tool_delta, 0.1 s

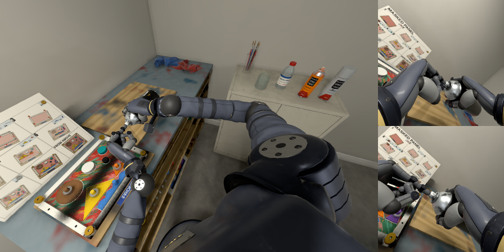R -233 424 403, -42 89 19, -83 -46 31, 32, tips 10 23 122, 19 75 124, 4 65 124, -12 71 121, -28 102 103. L -244 400 338, 1 -9 100, 97 25 2, 0, tips 21 -44 81, 17 -47 124, 6 -43 75, -10 -40 66, -22 -39 60. Base. Head -40 49. Camera 1497, 0 75 66, 100 0 0

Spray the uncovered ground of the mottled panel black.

R522503498499499498485t507525494i501485498m501496498r500497499l500500500 L498496494499500500500t501500500i500502499m500500500r500500500l500500500 B500500500 E499500
